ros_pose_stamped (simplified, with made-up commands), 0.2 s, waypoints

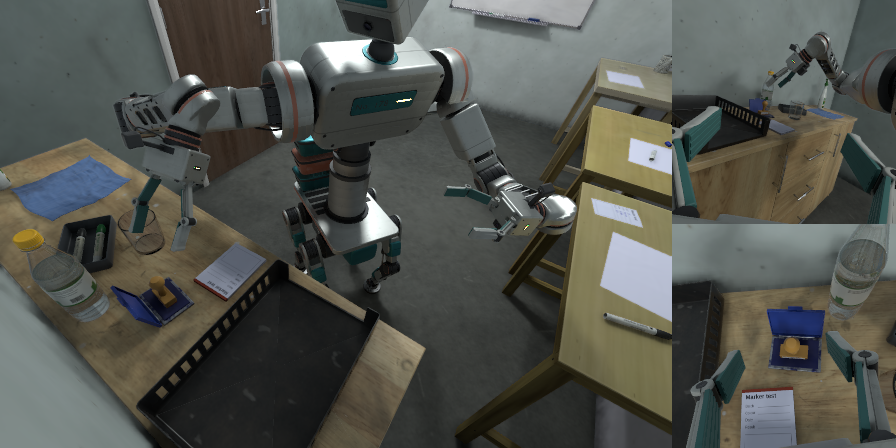R 378 -632 180, 42 -49 -76, -76 -65 0, 95. L 554 -13 183, -31 -94 11, -95 31 0, 132. Camera 895 -519 632, -63 35 -69, 43 90 6
right_pose: {position: {x: 0.3783, y: -0.6322, z: 0.1797}, orientation: {x: 0.852, y: -0.396, z: 0.312, w: 0.142}}
right_gripper: {position: 0.0954}
left_pose: {position: {x: 0.5539, y: -0.0127, z: 0.1829}, orientation: {x: 0.391, y: -0.542, z: 0.437, w: 0.602}}
left_gripper: {position: 0.1324}

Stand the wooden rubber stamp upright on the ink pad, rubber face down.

right_pose: {position: {x: 0.3775, y: -0.6302, z: 0.1898}, orientation: {x: 0.855, y: -0.389, z: 0.313, w: 0.141}}
left_pose: {position: {x: 0.5537, y: -0.0127, z: 0.1828}, orientation: {x: 0.391, y: -0.542, z: 0.437, w: 0.602}}
